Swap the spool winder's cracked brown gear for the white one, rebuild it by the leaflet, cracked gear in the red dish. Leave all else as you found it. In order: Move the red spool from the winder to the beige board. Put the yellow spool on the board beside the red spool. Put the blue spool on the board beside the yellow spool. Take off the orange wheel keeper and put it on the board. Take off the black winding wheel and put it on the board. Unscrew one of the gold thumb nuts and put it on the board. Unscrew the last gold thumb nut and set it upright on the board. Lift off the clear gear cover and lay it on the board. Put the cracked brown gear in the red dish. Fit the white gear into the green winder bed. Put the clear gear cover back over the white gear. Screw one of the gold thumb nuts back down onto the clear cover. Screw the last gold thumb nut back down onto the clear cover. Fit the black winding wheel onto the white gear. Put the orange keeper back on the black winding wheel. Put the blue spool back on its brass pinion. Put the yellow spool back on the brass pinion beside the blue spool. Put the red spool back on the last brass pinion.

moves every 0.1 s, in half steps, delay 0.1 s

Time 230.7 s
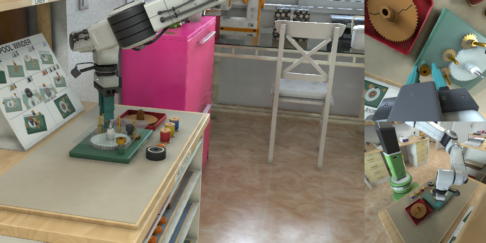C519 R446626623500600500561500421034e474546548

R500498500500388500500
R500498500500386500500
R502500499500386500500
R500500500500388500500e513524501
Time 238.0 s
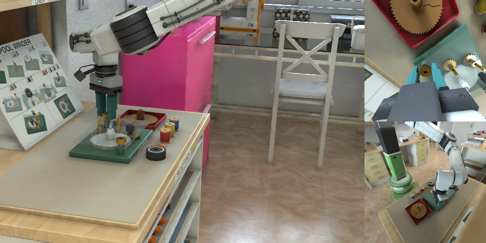C519 R446626623500600500588500453034e475549547

R500500500500388500500e513524499
R500500500498388501500
R502500499500388500500
R500500500500388500500e516528502
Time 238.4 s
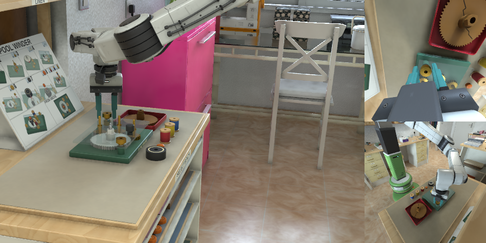C519 R446626623500600500594500534034e479555547

R500500500499386498500
R501500502499386498500
R500498500500388500500e519530504
R500498500498388501500
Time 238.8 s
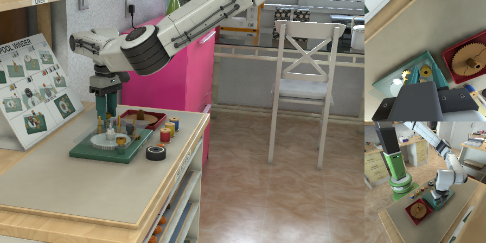C519 R446626623501600500537500593034e482561548

R502500499498388501500
R503500501500388500500e523530509
R500500500500388500500
R500500500500388500500
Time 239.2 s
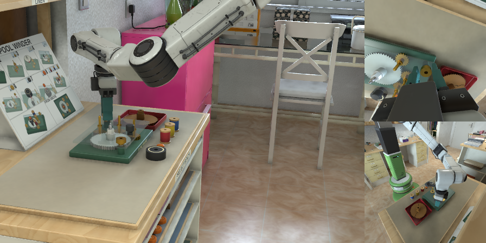C519 R446626623500600500456500590034e487568550

R503500501500388500500e524530515
R500500500500388500500
R500500500498388501500
R500500500497388499500e523528521
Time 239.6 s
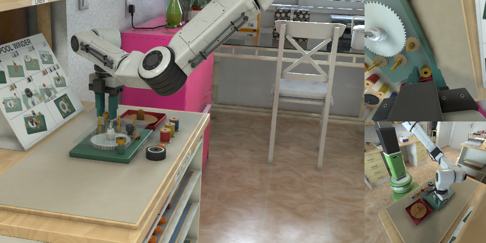C519 R446626623500600500404500528034e493575554

R500498500500394500500
R500498500500434500500
R503500501500476500500
R500500500
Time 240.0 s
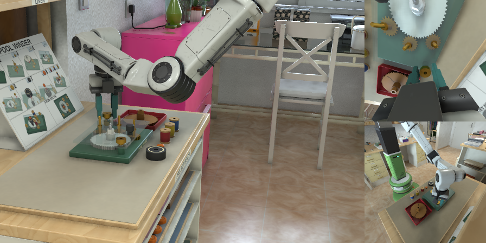C519 R446626623500600500405501468034e496578557

R500500500500500500466
hold
hold
hold
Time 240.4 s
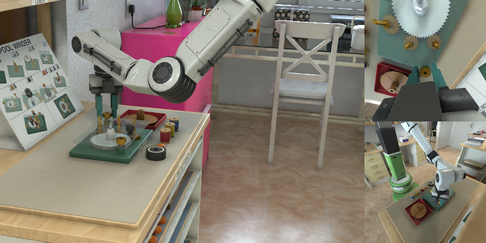C519 R446626623501600500406501467030e496578557

hold
hold
R500500500500508500500
R500500500501548502500e485486488
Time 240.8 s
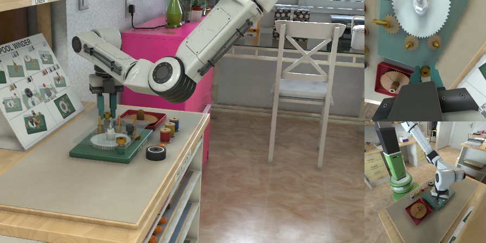C519 R446626623501600500405501469025e496578557

R500500500501588502500
R499500498501608502500e474472479
R500500500501612502500
R500500500501614502500e474468481
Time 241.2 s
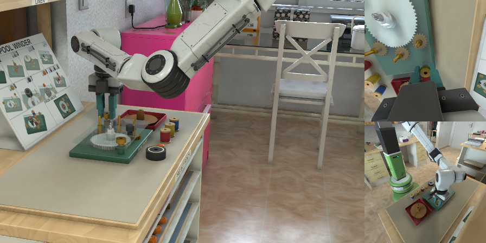C519 R446626623500600500413500550025e491573553

R500500500501614502500
R500498500501612502500
R502498499500612500500e476466485
R502498499500614500500
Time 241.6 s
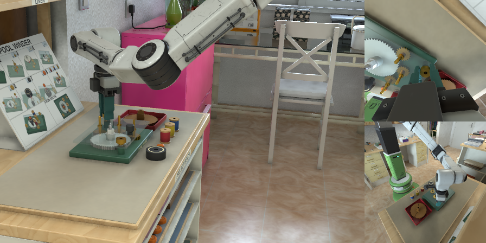C519 R446626623500600500469500595025e485566550

R502498499502614499500
R502498499502612499500e478468488
R502498499502612499500
R501498497502612499500
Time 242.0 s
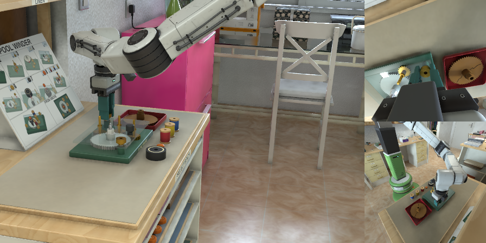C519 R446626623500600500559500581025e481559548

R501498497502612499500e483468492
R501498497500612500500
R501498497500614500500
R501498497500614500500e483470496
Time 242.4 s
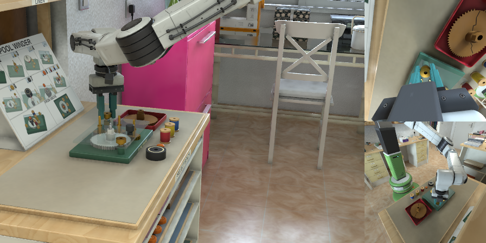C519 R446626623500600500599500510025e477553548

R500498496500612500500
R500498496500612500500
R500498496500612500500e487472499
R498498497500612500500
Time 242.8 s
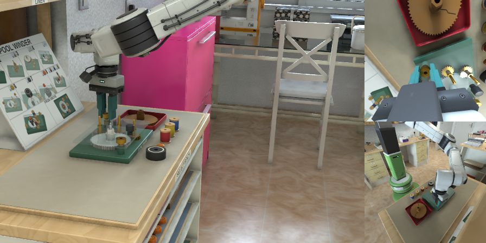C519 R447626623500600500574500433025e474547548

R498498497500612500500
R498498497500614500500e488472500
R498498497500614500500
R496498498500612500500
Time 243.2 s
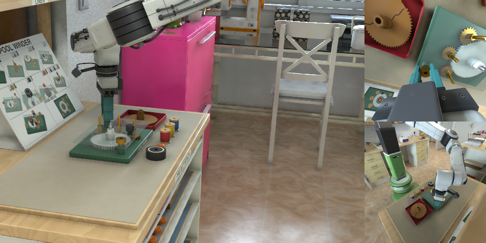C519 R447626623500600500500500400025e472542549

R496498498502604499510
R496498498502566499509e494486502
R497498499500524500500
hold
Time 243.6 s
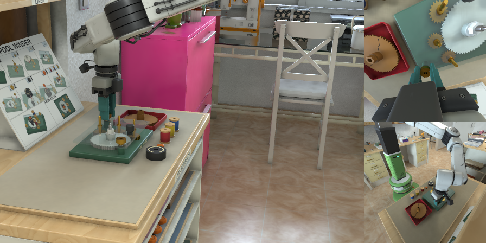C519 R446626623500600500461500408031e471539549

hold
hold
hold
hold
R500500500500458500500
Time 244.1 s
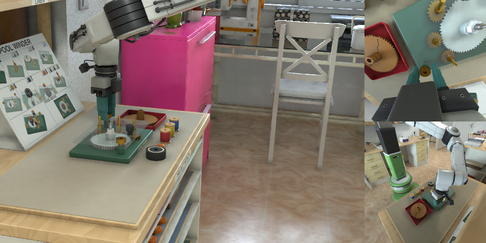C519 R446626623500600500464500407034e470539549

R500500500500414500500
R500500500500396500500
R502498499500394500500e508518497
R502500499498394501500
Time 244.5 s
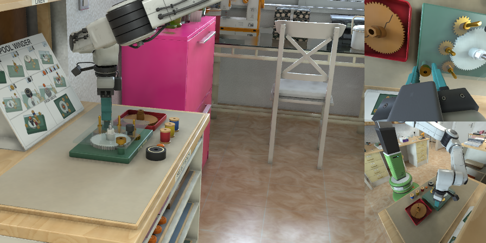C519 R446626623501600500530500405034e472543548

R500498500498394501500
R500500500500394500500e508518497
R500500500500394500500
R500500500500396500500
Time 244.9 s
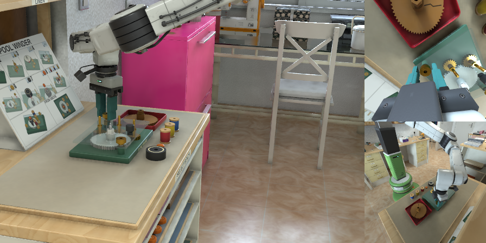C519 R446626623500600500589500454034e474548547

R500498500500396500500
R502500499500394500500e513522501
R502500499499394498500
R500500500499394498500
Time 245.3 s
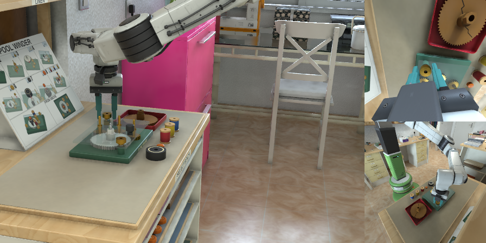C519 R446626623500600500595500530034e478553547

R500500500498394501500
R500498500498394501500e514524503
R501498502500396500500
R500500500500396500500
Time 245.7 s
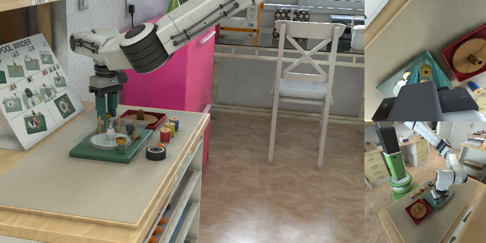C519 R446626623500600500546500589034e481559548

R502500499500394500500e518528505
R500500500500394500500
R500500500500394500500
R501500502499396498500e519528511
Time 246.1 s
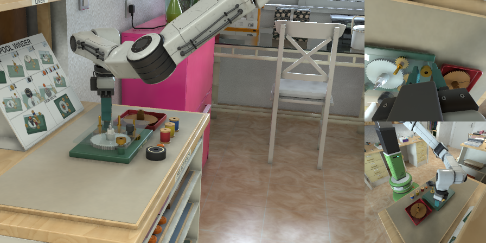C519 R446626623500600501470499595034e486566549

R500500500497396499500
R500500500498394501500
R503500501500402500500e522528512
R500498500500438500500
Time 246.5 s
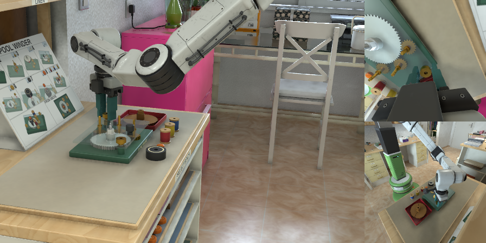C519 R446626623501600500410500543034e490572552

hold
hold
R502500499500500500466
hold
hold
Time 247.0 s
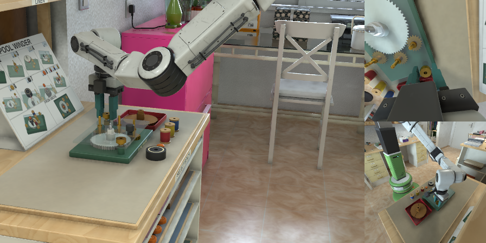C519 R446626623500600500408500539034e491572553

hold
hold
hold
R500498500500508500500
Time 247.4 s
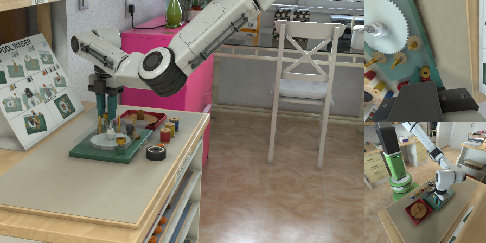C519 R446626623500600500408500539025e491572553

R500498500500544500500
R500498500500582500500
R500498500500600500500e477468486
R502498499500604500500
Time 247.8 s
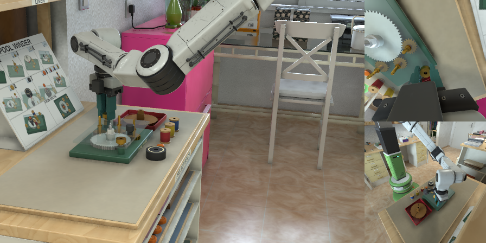C519 R446626623500600500438500579025e488568551

R502498499500604500500e477468486
R502498499500604500500
R502498499500604500500e479468490
R502498499500604500500
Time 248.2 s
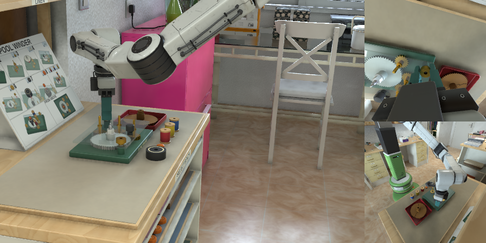C519 R446626623500600500501500600025e483562549

R502498499500606500500
R503498498502606499500e482470490
R502498496502604499500
R502498496500604500500
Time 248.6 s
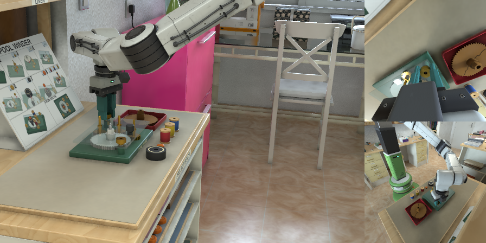C519 R446626623500600500571500570025e479556548

R501498497500604500500e485472495
R501498497500604500500
R500498496500604500500
R500498496500604500500e486472497
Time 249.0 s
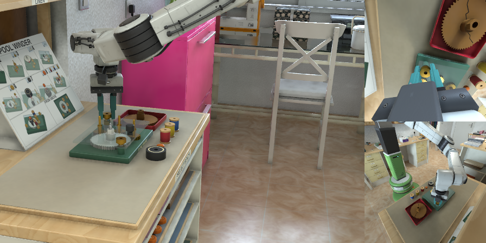C519 R446626623500600500600500500025e476550548

R500498496500604500500
R500498496500604500500
R498498497500606500500e490476499
R498498497500606500500
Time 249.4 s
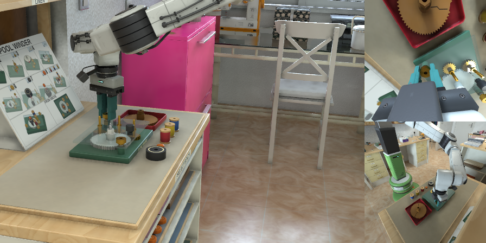C519 R447626623500600500572500430025e473545548

R498498497500604500500
R498498497500598500500e491478501
R496498498500562500500
R496498498500526500500
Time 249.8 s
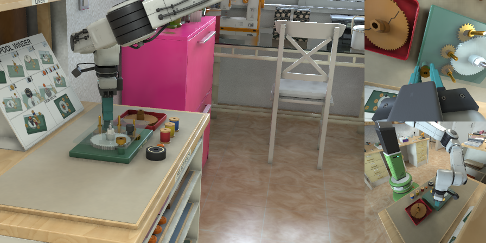C519 R447626623501600500507500400026e472542549

hold
hold
R499498498501502502510
hold
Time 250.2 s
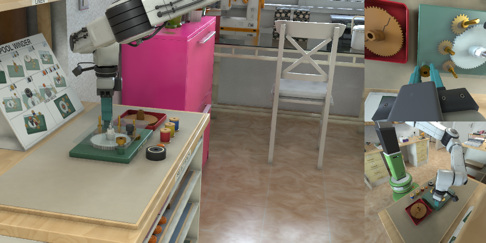C519 R446626623501600500505500400026e472542549

hold
hold
R500500500500502500500
R500500500
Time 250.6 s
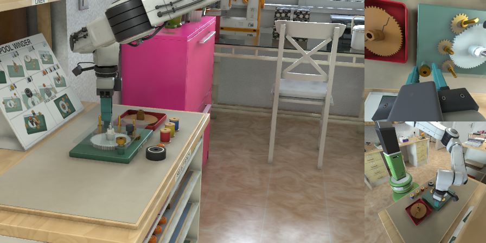C519 R446626623500600500504500400036e472541548

hold
hold
R500482500
R503462498500496500500
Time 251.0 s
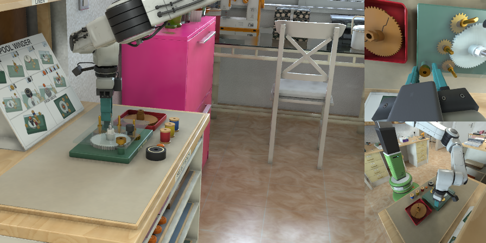C519 R446624623500600500504500400036e471541548

R514448484500470500500
R527448468500442500500e506478453
R539466458500420500500
R547486451499408498530
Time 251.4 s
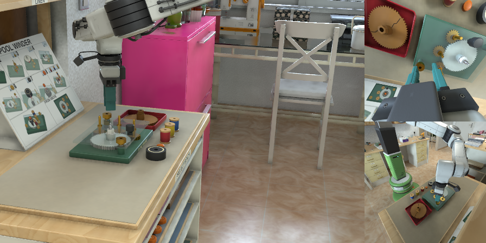C519 R453615615500600501548501412036e473537539

R547498448499404498500
R547500448499402498500
R547500448499402498500e542528444
R547500448497402499500
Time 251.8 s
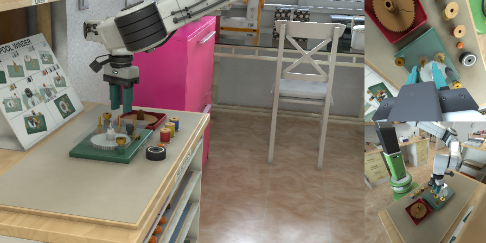C519 R462615606500600501591500458036e482544526

R547500448498402501500
R549500447500402500500
R549500447499402498500
R547500448499402498500
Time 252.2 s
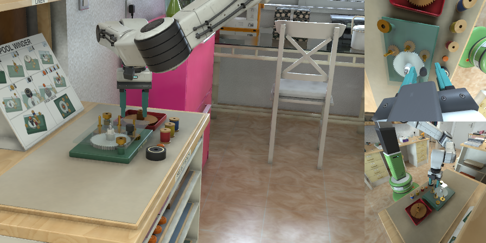C519 R472615594500600500596500529058e495552514

R547500448499402498500
R547500448499402498500e582538461
R547508448499404498500
R544522450500408500500
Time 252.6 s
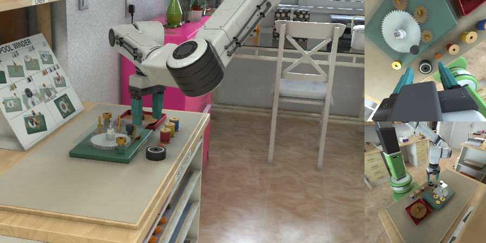C519 R483617581500600501544499590066e514561506

R532548465500434500500
R517570482497466499500
R507560493497488499500
R502534499
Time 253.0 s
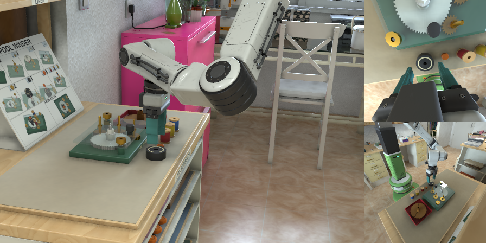C519 R487629578500600500521500598066e527569505

R499514498500500500500
hold
R500500500
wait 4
R500512500
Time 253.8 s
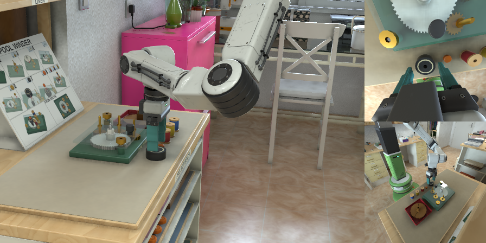C519 R486630578500600500522500598066e527569505

R500526500
R500530500
R501528502
R501520502
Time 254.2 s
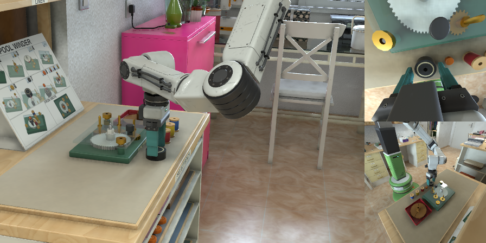C519 R486636578500600500522500598066e528570506

R500510500
R500504500
hold
hold
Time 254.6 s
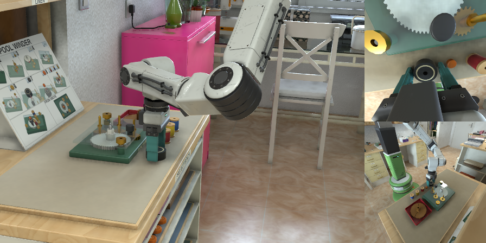C519 R486637578500600500522500598066e528571506

R500500500500500500460
R500500500500500500460
R500498500500500500460
R500498500500500500460
R500500500500500500460
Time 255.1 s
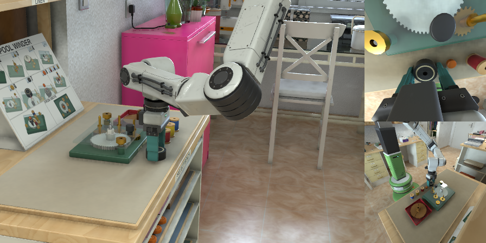C519 R486637578500600500522500598055e528571506

R500500500500500500490
R500500500500500500490
R500500500500500500490
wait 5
R500492500
R500478500
R494446502
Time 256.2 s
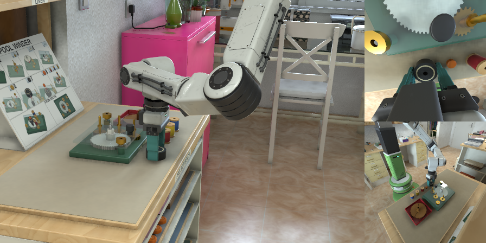C519 R486635578500600500522500598055e528570506

R485416507
R465408516500498500500
R441420524
R416448533500498500500
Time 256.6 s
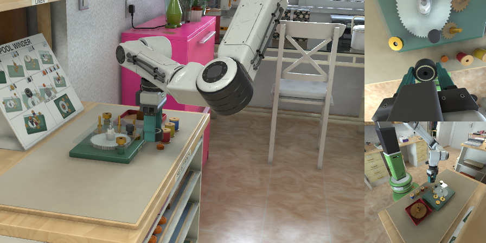C519 R479618581500600500521500598055e518567508

R402474537500496500500e415486548
R400494541e421484551
R406502539501496502500e433486548
R434508526
